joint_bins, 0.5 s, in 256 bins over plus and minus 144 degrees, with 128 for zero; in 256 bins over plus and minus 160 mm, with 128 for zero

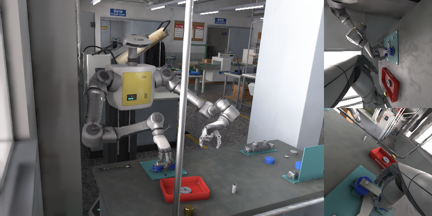R joints 44 34 -68 120 16 -100 92, 563 -82 44, 0 0 -100, 98 -20 0, 38, tips 14 23 134, 26 77 136, 7 77 136, -11 44 68. L joints 43 38 -25 93 99 -71 -109, 698 103 152, 56 -53 -64, 66 75 -4, 43, tips 12 -10 134, 16 -91 135, 7 -47 80, -11 -43 71. Torso joints 774. Camera 1575 -855 678, -78 57 -25, 58 81 4

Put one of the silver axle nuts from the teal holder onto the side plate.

128 128 128 128 128 127 128 93 128 128 128 128 128 128 128 128 128 128 128 128 128 128 128 128 128 128 128 107 128 128 128 128 128 128 128 128 128 128 128 128 128
